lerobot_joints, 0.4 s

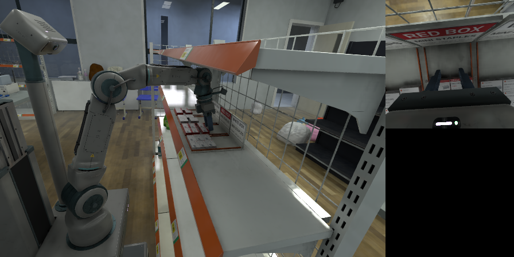R joints -40 14 -21 79 0 75 20, 548 185 977, 24 0 -97, 0 -100 0, 44. Torso joints 257. Base. Camera 291 -560 1280, 22 90 -38, 98 -21 5
{"j1.pos": -39.9, "j2.pos": 13.6, "j3.pos": -21.4, "j4.pos": 79.2, "j5.pos": 0.3, "j6.pos": 75.0, "j7.pos": 19.6, "grip.pos": 40, "t1.pos": 257.2, "forward.pos": 0.0, "left.pos": 0.0, "turn_left.pos": 0.0}

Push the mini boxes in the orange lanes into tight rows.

{"j1.pos": -41.1, "j2.pos": 11.2, "j3.pos": -21.0, "j4.pos": 82.8, "j5.pos": -1.0, "j6.pos": 73.8, "j7.pos": 21.0, "grip.pos": 40, "t1.pos": 257.2, "forward.pos": 0.0, "left.pos": 0.1, "turn_left.pos": 0.0}
